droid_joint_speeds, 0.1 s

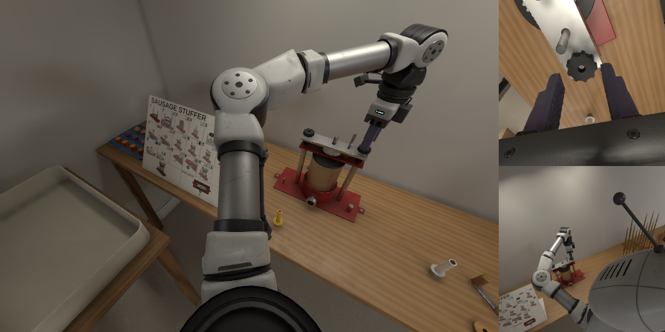R joints -10 113 86 83 67 97 -122, 691 -315 280, -1 0 -100, 73 -68 0, 39. Torso joints 600. Base. Camera 251 1 615, 71 1 -70, 1 -100 0

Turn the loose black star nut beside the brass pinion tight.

[-0.01, 0.21, 0.24, 0.00, -0.24, -0.21, -1.96, 0.65, 0.000, 0.000, 0.000, 0.00]
